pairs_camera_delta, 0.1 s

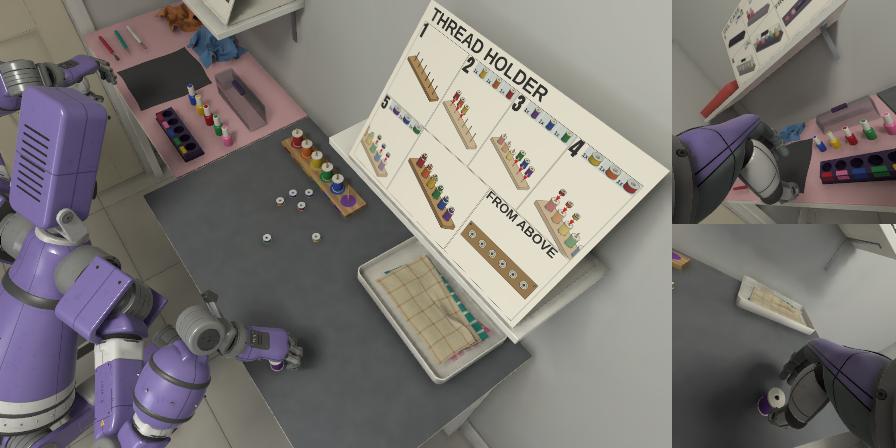R -127 273 1049, 4 56 83, 100 -9 2, 43, tips 15 17 124, 21 76 126, 4 76 125, -13 76 122. L -598 -351 1302, 16 28 95, -44 88 -18, 40, tips 15 -19 124, 21 -74 126, 4 -74 125, -13 -74 122. Base. Camera 1081, 0 -56 -83

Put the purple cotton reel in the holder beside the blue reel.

R: position x=+0 y=+6 z=+8 grip=+1 thumb thumb_x=+0 thumb_y=+0 thumb_z=+0 index index_x=+0 index_y=+0 index_z=+0 middle middle_x=+0 middle_y=+0 middle_z=+0 ring ring_x=+0 ring_y=+0 ring_z=+0 | L: position x=+0 y=+0 z=+0 grip=-1 thumb thumb_x=+0 thumb_y=+0 thumb_z=+0 index index_x=+0 index_y=+1 index_z=+0 middle middle_x=+0 middle_y=+1 middle_z=+0 ring ring_x=+0 ring_y=+0 ring_z=+0 | base forward=+0 left=+0 turn_left=+0.0
